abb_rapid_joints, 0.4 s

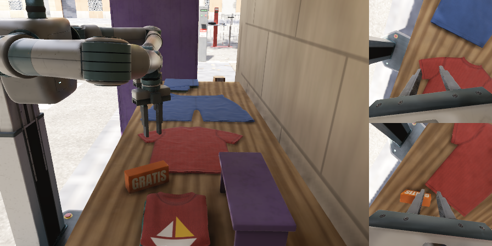R joints 96 36 -102 124 -91 80 -35, 482 -133 162, 0 0 -100, 84 55 0, 40. L joints 89 47 -100 137 81 -84 35, 417 197 134, 0 0 -100, 83 55 0, 58. Torso joints 736. Base. Camera 631 -1077 593, -3 92 -38, 100 4 1
T_ROB_R: MoveAbsJ [95.7,35.6,-102.1,124.2,-91.1,80.2,-35.1], vmax, fine, tool0;
T_ROB_R: g_MoveTo 40.0;
T_ROB_L: MoveAbsJ [88.6,46.7,-99.8,137.3,81.2,-83.7,34.7], vmax, fine, tool0;
T_ROB_L: g_MoveTo 58.4;
Set_torso [736.3];
Set_base [0.0,0.0,0.0];

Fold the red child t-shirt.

T_ROB_R: MoveAbsJ [88.9,34.7,-105.0,122.6,-99.5,77.0,-15.7], vmax, fine, tool0;
T_ROB_L: MoveAbsJ [84.2,43.7,-105.5,138.4,72.4,-80.6,21.5], vmax, fine, tool0;
T_ROB_L: g_MoveTo 47.9;
Set_torso [735.2];
Set_base [-0.1,-0.2,0.0];
